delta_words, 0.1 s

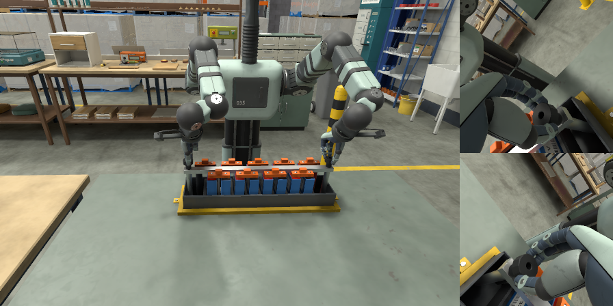R -122 408 717, 0 100 0, -14 0 99, 25, tips 14 21 104, 20 59 105, 5 57 105, -9 37 46. L 332 411 742, -1 100 -1, 14 -1 -99, 24, tips 13 -20 104, 20 -56 106, 6 -57 105, -9 -36 47. Base. Camera 572, 1 47 88, 100 -2 0

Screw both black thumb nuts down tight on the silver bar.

R left 1 up 2 ccw 2 close 13t500500500r500500500 L right 0 ccw 2 close 13t500500500r500500500 B500500500
